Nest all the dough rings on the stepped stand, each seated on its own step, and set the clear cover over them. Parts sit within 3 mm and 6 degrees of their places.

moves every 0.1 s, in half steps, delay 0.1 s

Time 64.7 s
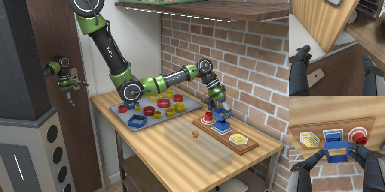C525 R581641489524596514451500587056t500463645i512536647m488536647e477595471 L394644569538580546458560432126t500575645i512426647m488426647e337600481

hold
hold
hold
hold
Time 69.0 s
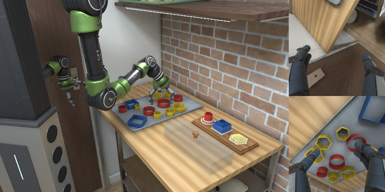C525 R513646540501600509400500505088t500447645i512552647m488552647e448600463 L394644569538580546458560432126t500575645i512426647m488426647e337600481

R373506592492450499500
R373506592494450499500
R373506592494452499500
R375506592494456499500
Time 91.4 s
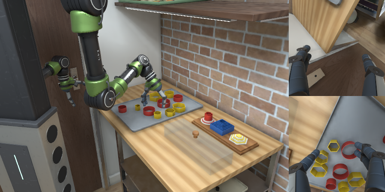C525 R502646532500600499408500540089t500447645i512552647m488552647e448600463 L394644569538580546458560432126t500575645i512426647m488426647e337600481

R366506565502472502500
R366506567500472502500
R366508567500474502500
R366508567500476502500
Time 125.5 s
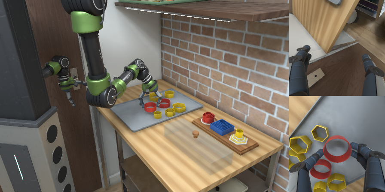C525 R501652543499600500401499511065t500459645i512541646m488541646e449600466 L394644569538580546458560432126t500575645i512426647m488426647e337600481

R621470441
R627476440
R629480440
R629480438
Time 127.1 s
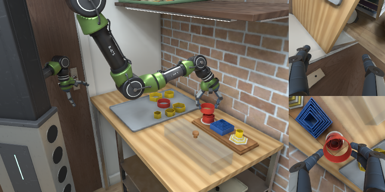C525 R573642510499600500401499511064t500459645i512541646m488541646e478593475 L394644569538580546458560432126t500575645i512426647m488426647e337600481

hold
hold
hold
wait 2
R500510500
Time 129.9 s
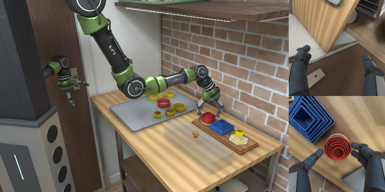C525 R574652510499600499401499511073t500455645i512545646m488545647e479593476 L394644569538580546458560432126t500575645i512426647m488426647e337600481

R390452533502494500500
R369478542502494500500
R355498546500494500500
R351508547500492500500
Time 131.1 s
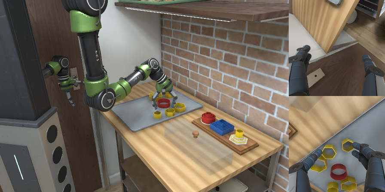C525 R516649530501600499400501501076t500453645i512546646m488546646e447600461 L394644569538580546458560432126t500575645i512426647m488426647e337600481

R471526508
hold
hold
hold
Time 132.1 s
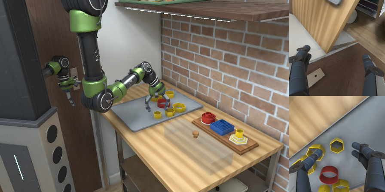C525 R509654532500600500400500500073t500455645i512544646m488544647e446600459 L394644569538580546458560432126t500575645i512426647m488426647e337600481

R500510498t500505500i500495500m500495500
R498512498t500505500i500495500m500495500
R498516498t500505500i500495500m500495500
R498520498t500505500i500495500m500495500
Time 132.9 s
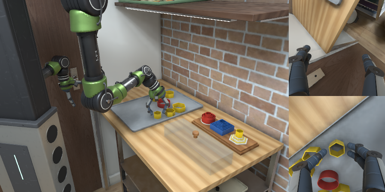C525 R509659532500600500400500500050t500466645i512533646m488533647e446600459 L394644569538580546458560432126t500575645i512426647m488426647e337600481

Rt500505500i500495500m500495500
R498502498t500505500i500495500m500495500
Rt500505500i500495500m500495500
Rt500505500i500495500m500495500
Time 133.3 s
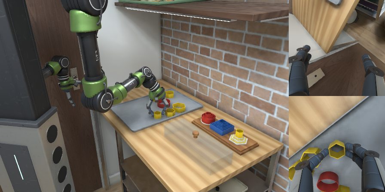C525 R509660532500600500400500500039t500472645i512528647m488528647e446600459 L394644569538580546458560432126t500575645i512426647m488426647e337600481

R500496498t500501500i500499500m500499500
R500474498t500504499i500497499m500497499
R503448495t500508497i500495498m500495498
R520420483500504500500t500509497i500494498m500493498
R542408468500510500500
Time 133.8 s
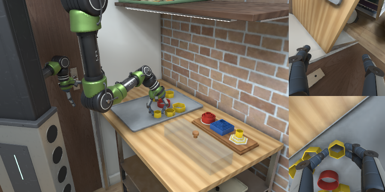C525 R509657532500600500400500500037t500473645i512527646m488527647e446600459 L394644569538580546458560432126t500575645i512426647m488426647e337600481

R571420446500514500500t500508498i500493498m500492498
R595442428500516500500
R612464416500518500500
R617478413500520500500
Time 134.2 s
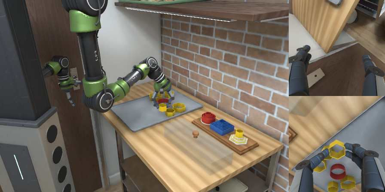C525 R518645526500600500400500506036t500474645i512527646m488527646e446600460 L394644569538580546458560432126t500575645i512426647m488426647e337600481

R621484411500522500500
R621486409500522498500
R621488409500522498500
R621486409500522498500
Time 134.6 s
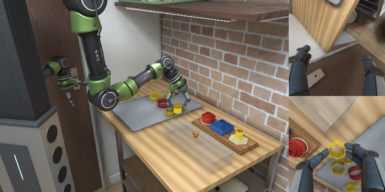C525 R537642512499600500401499517036t500474645i512527646m488527646e451600464 L394644569538580546458560432126t500575645i512426647m488426647e337600481

R619488409500522498500
R619486409498522498500
R619486409498522498500
R621486409498522498500
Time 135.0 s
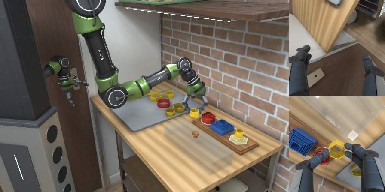C525 R556641498499600500404499528036t500474645i512527646m488527646e462599467 L394644569538580546458560432126t500575645i512426647m488426647e337600481

R619486409500522500500
R621486409500522498500
R619486409500520498500
R617488409500520498500
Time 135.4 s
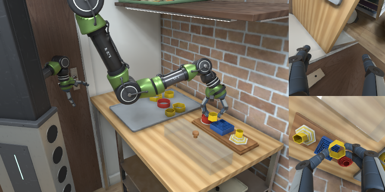C525 R575639485499600500408499539036t500474645i512527646m488527646e477595469 L394644569538580546458560432126t500575645i512426647m488426647e337600481

R608498417500516498500
R593510427500514498500
R566524449500510498500
R540528468
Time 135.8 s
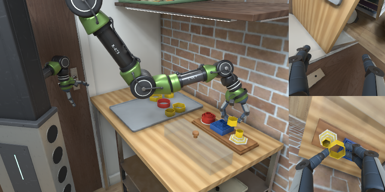C525 R592639471499600500412499548036t500474645i512527646m488527646e492588467 L394644569538580546458560432126t500575645i512426647m488426647e337600481

R518522483
hold
hold
R498500498500502500500
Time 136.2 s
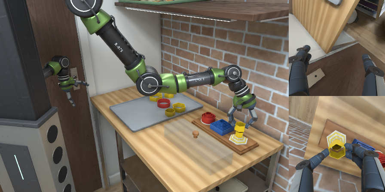C525 R598643468500600500414500550036t500474645i512527646m488527646e497586466 L394644569538580546458560432126t500575645i512426647m488426647e337600481

hold
hold
hold
hold
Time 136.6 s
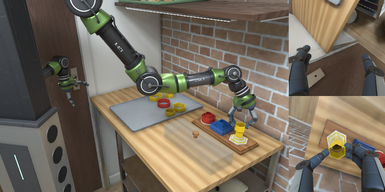C525 R598643467500600500414500551036t500474645i512527646m488527646e497585466 L394644569538580546458560432126t500575645i512426647m488426647e337600481

hold
R496496499
hold
R496498499
R496498499
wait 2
R498512498500498500500
R500528498502498502500
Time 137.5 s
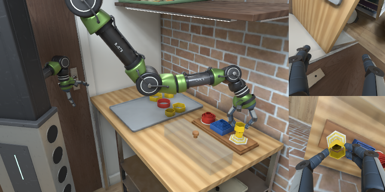C525 R598643467500600500414500551036t500474645i512527646m488527646e497586466 L394644569538580546458560432126t500575645i512426647m488426647e337600481

R500542498
R500544498
R498538498
R498528498
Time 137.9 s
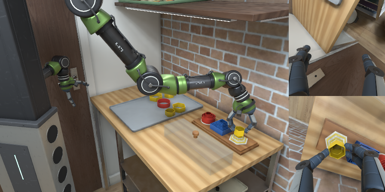C525 R598649467499600501414498550036t500474645i512527646m488527646e498585466 L394644569538580546458560432126t500575645i512426647m488426647e337600481

R498516498
hold
hold
hold
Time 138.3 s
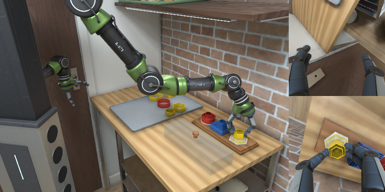C525 R598652467499600501414498550036t500474645i512527646m488527646e498585466 L394644569538580546458560432126t500575645i512426647m488426647e337600481

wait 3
Rt500504499i500497499m500496499
R498496498t500499500i500499500m500499500
R498494498t500498500i500501500m500502500
R498490498t500498500i500503500m500503500
R496470501t500497500i500504500m500504500
R489450508t500492500i500508500m500508500
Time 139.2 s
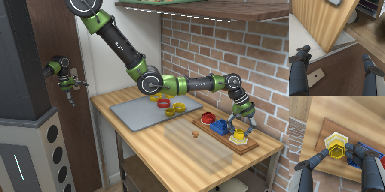C525 R598652467499600501414498550040t500471645i512529646m488529646e498585466 L394644569538580546458560432126t500575645i512426647m488426647e337600481

R466440529t500486500i500513500m500513500
R439446555500502500500m500511500
R414464580500504500500
R400480595500506500500
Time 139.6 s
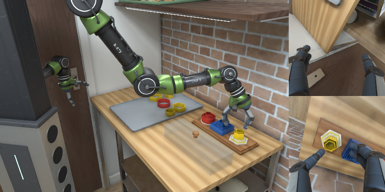C525 R593644473499600501414499551064t500459645i512540646m488540647e494587467 L394644569538580546458560432126t500575645i512426647m488426647e337600481

R395494599
R393500602500506500500
R391504600
R391504602500506500500
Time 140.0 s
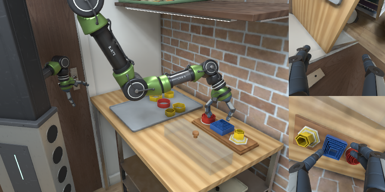C525 R577643488500600501415499553067t500457645i512542646m488542646e482593471 L394644569538580546458560432126t500575645i512426647m488426647e337600481

R391504602500506500500
R391504602500506500500
R391504602500506502500
R391504604500506502500
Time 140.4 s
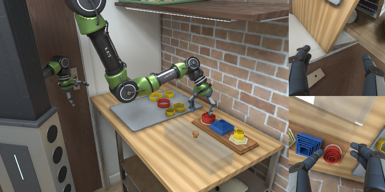C525 R560643505500600500417500556068t500457645i512542646m488542646e471596473 L394644569538580546458560432126t500575645i512426647m488426647e337600481

R391504602500506502500
R393504602500506500500
R393508602500506500500
R395512599
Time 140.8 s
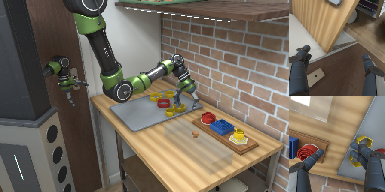C525 R544644521500600500419500559068t500457645i512542646m488542646e465597475 L394644569538580546458560432126t500575645i512426647m488426647e337600481

R405524590500504502500
R419538574500504502500
R444544550
R468542529
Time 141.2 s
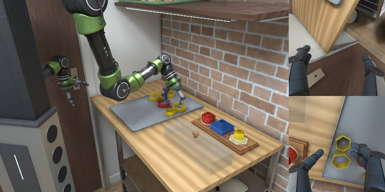C525 R530649535500600500420500560068t500457645i512542646m488542646e461597478 L394644569538580546458560432126t500575645i512426647m488426647e337600481

R486528512
hold
hold
hold
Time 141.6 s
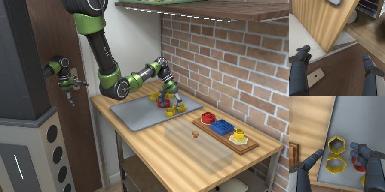C525 R527653538500600500421500561068t500457645i512542646m488542646e461597480 L394644569538580546458560432126t500575645i512426647m488426647e337600481

R498500498
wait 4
R499498496
hold
hold
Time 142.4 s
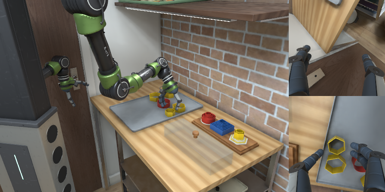C525 R527653537499600500421500561068t500457645i512542646m488542646e461597479 L394644569538580546458560432126t500575645i512426647m488426647e337600481

R500500498
hold
hold
hold
R498514498t500505500i500496500m500496500
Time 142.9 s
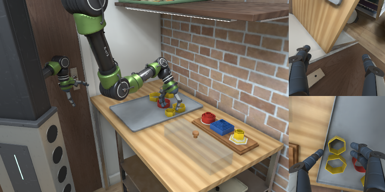C525 R527654537499600500421500561068t500457645i512542646m488542646e461597479 L394644569538580546458560432126t500575645i512426647m488426647e337600481

R498528500i500495500m500495500
R496538501t500505500m500495500
R498534500t500505500i500495500m500495500
R498524498t500505500i500495500m500495500
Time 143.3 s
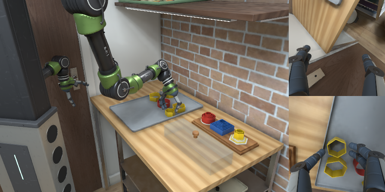C525 R527658538499600500421500561058t500462645i512538646m488537646e461597480 L394644569538580546458560432126t500575645i512426647m488426647e337600481

Rt500505500m500495500
Rt500505500i500495500m500495500
Rt500504500i500495500m500495500
Rt500501500m500499500
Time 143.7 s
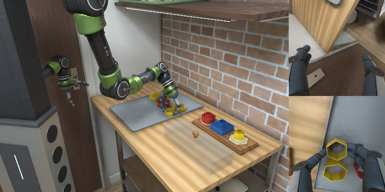C525 R527660538499600500421500561048t500467645i512533646m488532647e461597480 L394644569538580546458560432126t500575645i512426647m488426647e337600481

R498494498t500501500i500500501m500499500
R498474498t500505499i500498500m500497499
R501448496t500509498i500495499m500494499
R519422479i500494499m500493499
R542412456500498500500t500509499i500493499m500492499
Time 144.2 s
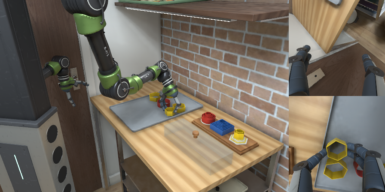C525 R527657537499600500421500561047t500468645i512532647m488532646e461597479 L394644569538580546458560432126t500575645i512426647m488426647e337600481

R567424430500496500500
R587446411
R599466400500496500500
R604476393500494498500
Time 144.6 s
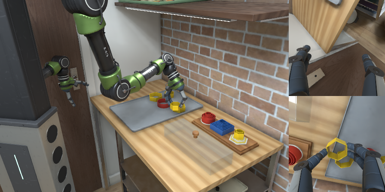C525 R536646529499600500420499560046t500469645i512532647m488532647e462597477 L394644569538580546458560432126t500575645i512426647m488426647e337600481

R606480392500494498500
R606482390500494498500
R606482390500494498500
R606482390
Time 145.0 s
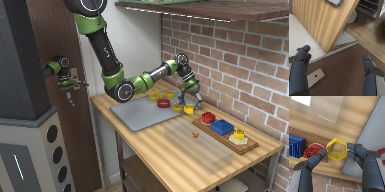C525 R552643513499600500418499557046t500469645i512532647m488532647e467597474 L394644569538580546458560432126t500575645i512426647m488426647e337600481

R606482390500494498500
R606482390
R606480390498494498500
R606480390
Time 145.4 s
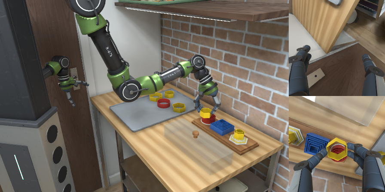C525 R569640496499600501416499555046t500469645i512532647m488532647e476595473 L394644569538580546458560432126t500575645i512426647m488426647e337600481

R604482391500494498500
R602486393
R595500400500496498500
R583514414500496498500
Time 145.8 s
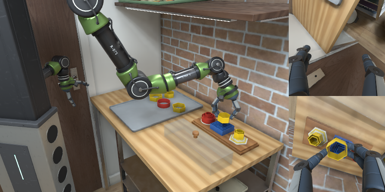C525 R586638479499600500415499552046t500469645i512532647m488532647e487590470 L394644569538580546458560432126t500575645i512426647m488426647e337600481

R558526437
R533530461
R513524480
hold
